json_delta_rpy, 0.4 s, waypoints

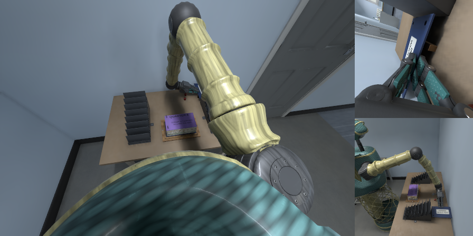R 712 -566 789, -28 -85 -45, 15 42 -89, 6. Base. Head -30 54. Camera 113 -37 1477, 51 -29 -81, -50 -87 0

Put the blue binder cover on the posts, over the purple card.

{"arm": {"position": {"x": -0.2, "y": 0.9, "z": 23.4}, "rotation": {"roll": 0.9, "pitch": 0.1, "yaw": 0.1}, "grip": 0.00}, "base": {"forward": 0.1, "left": 0.1, "turn_left": 0.0}}
